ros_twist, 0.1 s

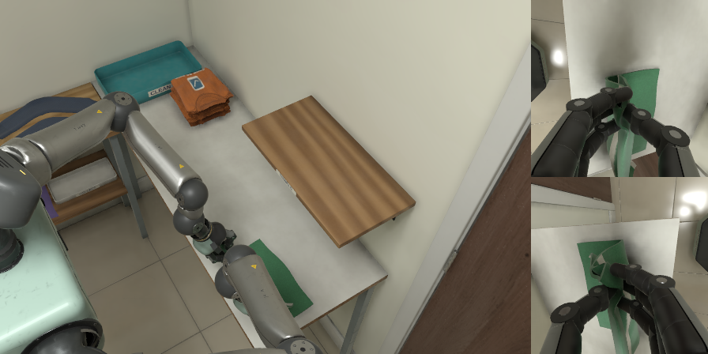R 500 -91 866, 37 0 -93, -93 1 -37, 3, tips 0 -11 145, 23 -2 145, 0 10 149, -23 1 146. L 494 109 864, 37 0 -93, 93 0 37, 5, tips 0 11 144, 23 5 144, 0 -12 148, -23 -3 147. Base. Camera 179 -581 2130, 34 52 -78, 84 -54 1

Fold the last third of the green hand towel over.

right_twist: {linear: {x: 0.056, y: 0.001, z: -0.012}, angular: {x: 0.01, y: 0.09, z: 0.01}}
right_gripper: {position: 0.000}
right_thumb: {thumb_x: 0.000, thumb_y: 0.000, thumb_z: 0.000}
right_index: {index_x: 0.000, index_y: 0.000, index_z: 0.000}
right_middle: {middle_x: 0.000, middle_y: 0.000, middle_z: 0.000}
right_ring: {ring_x: 0.000, ring_y: 0.000, ring_z: 0.000}
left_twist: {linear: {x: 0.052, y: 0.002, z: -0.006}, angular: {x: -0.06, y: 0.12, z: -0.02}}
left_gripper: {position: 0.000}
left_thumb: {thumb_x: 0.000, thumb_y: 0.000, thumb_z: 0.000}
left_index: {index_x: 0.000, index_y: 0.000, index_z: 0.000}
left_middle: {middle_x: 0.000, middle_y: 0.000, middle_z: 0.000}
left_ring: {ring_x: 0.000, ring_y: 0.000, ring_z: 0.000}
cmd_vel: {linear: {x: 0.000, y: 0.000}, angular: {z: 0.00}}
